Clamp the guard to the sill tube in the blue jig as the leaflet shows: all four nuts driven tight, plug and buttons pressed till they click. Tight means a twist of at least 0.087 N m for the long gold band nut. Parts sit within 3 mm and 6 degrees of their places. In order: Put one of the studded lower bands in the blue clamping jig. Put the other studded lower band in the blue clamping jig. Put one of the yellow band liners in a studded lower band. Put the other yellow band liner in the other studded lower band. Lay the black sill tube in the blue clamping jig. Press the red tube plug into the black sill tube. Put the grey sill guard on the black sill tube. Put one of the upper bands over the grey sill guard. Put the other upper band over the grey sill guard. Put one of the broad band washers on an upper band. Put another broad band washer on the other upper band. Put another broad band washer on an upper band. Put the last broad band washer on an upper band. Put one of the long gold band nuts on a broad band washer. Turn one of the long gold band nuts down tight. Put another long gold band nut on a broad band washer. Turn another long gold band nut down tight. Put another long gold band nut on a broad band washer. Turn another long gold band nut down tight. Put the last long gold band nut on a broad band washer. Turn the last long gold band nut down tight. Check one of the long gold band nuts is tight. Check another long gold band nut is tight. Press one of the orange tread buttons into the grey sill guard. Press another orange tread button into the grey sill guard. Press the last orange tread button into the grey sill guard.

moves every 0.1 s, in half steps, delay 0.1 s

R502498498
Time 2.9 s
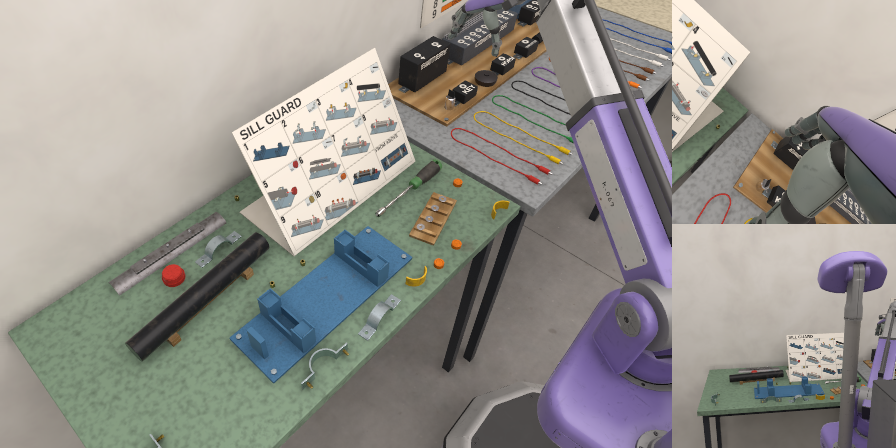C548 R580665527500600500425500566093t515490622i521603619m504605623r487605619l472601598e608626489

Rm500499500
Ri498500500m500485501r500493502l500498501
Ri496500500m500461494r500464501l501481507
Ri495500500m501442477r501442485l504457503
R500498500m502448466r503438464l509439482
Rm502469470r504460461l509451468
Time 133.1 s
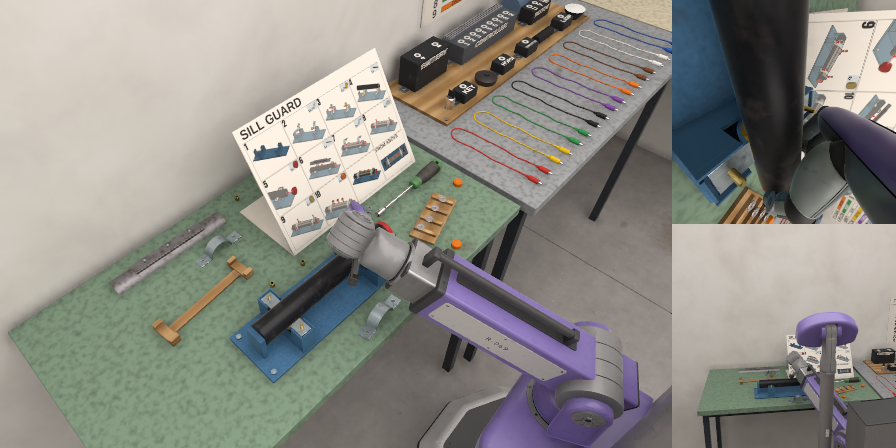C548 R523720431570560539434534567021t512516622i515572623m507533570r492529563l483531556e528689388

hold
R493496493t504524494i503476495r499500500l500500501
R495496497t501502500i501498500r499500500l500500501
R496496499t500499500i501500500r500500499l501500500
R498496500i501500500r500500499l501500500
R502498502t501500500
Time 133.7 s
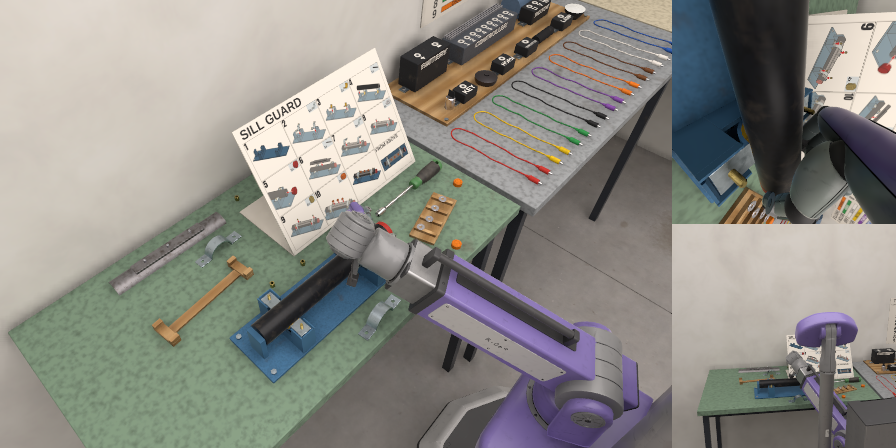C548 R522720431570560539434534567024t511514622i515574623m507533570r492529564l483531556e528689388

R505498505t501500500i500501500
R507492507t500496499i499504500
R510486509t502495499i500509500m500500506r500500503l500500502
R509476507t502495500i500511500m500501505r499501510l499500507
R507468507m499502511l499501511
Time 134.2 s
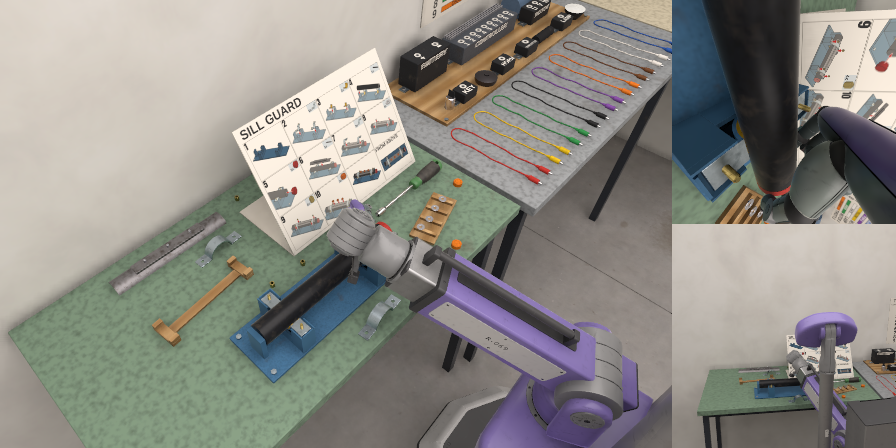C548 R523719432570560539434534567030t512511622i515578623m507533571r492529564l483531556e529688389

R505458505t501499500m499503509r499502509l500501508
R505456503t501501500m499503509r500502506l500501507
R502466500m500501503r500501503l500501503
Rm500501503r500501502l500501502
Rm500501502l500501502
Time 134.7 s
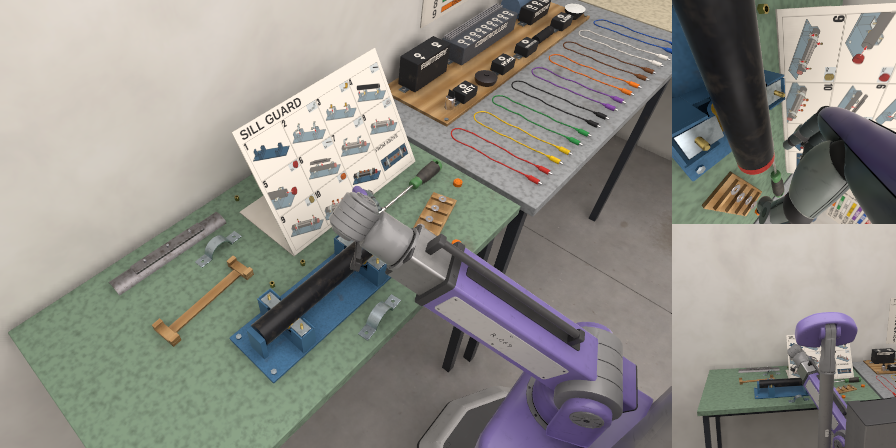C548 R524710433570560539434534567037t515508622i515586623m506536584r491531577l482532567e529680390

R502500502l500500503
Rm500500502
Rl500500501
Rm500500501l500500501
R502498502
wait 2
R502498502i500501500m500500501
Rt500496500i502505499m499505508
Rt500489501i503511498m498525528
Rt500484500i506515497m498545534
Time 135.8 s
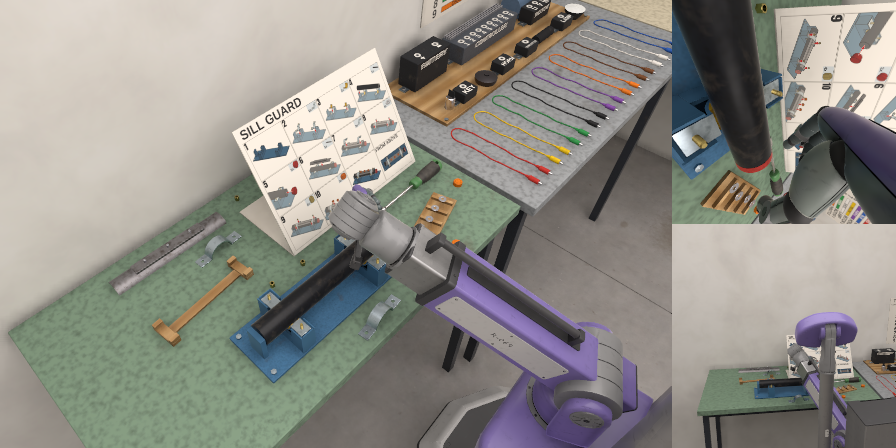C548 R524710433570560539434534567039t515508622i516587623m506537589r491531578l482532570e529680390

Rt500485500i505513497m500556526
Ri505507498m502541511
Ri503503499m502526501
Rm501513500
hold
